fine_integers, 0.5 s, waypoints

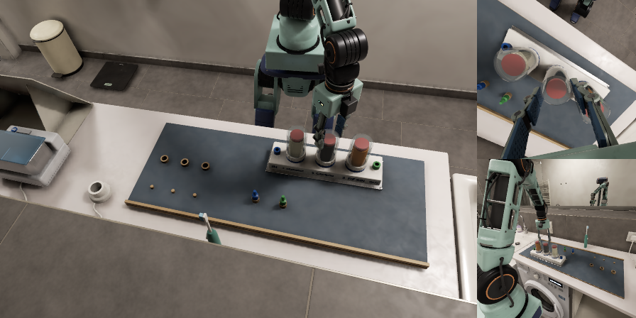R 466 130 165, 0 0 -100, -69 73 0, 55. Base. Camera 1085 81 914, -55 -19 -81, -20 97 -9
46598,13024,16462,-11637,29155,-6,5508,0,0,0

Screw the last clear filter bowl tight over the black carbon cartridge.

46464,12999,16600,4573,31010,91,4686,-2,-101,0
